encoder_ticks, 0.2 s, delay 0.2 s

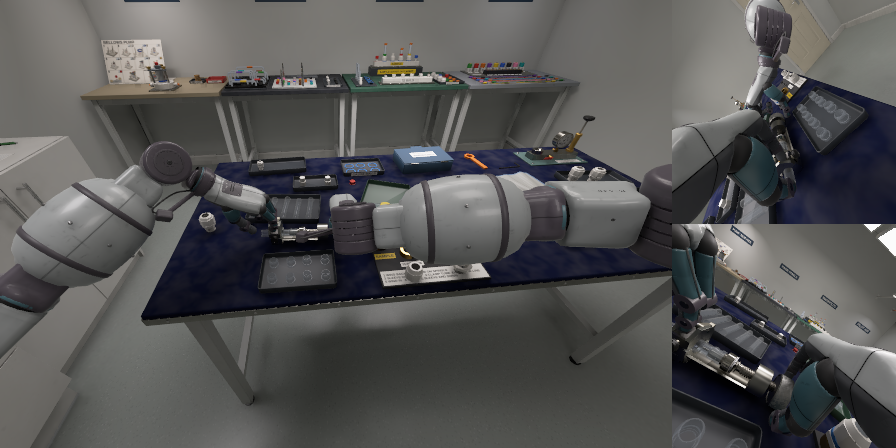R joints 119 36 -102 115 20 -77 96, 784 -27 34, 34 -1 -94, 94 -2 34, 35, tips 21 20 153, 21 96 154, 8 55 92. L joints 80 45 -37 99 90 -72 -59, 769 180 60, 27 -12 -95, -1 99 -13, 18, tips 21 -32 153, 22 -86 155, 9 -55 93. Torso joints 305. Base. Head -1 40. Camera 252 -3 505, 76 -2 -64, -2 -100 0
3403,2455,882,3356,2281,1173,3142,35,21,20,153,21,96,154,8,55,92,2964,2559,1628,3172,3068,1223,1378,18,21,-32,153,22,-86,155,9,-55,93,305,0,0,2048,2033,2507

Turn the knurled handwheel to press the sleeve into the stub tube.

3390,2453,876,3360,2227,1164,3162,27,22,25,153,21,91,154,8,55,92,2965,2554,1610,3160,3048,1215,1376,14,21,-31,153,25,-78,154,9,-55,93,304,0,0,2048,2031,2507
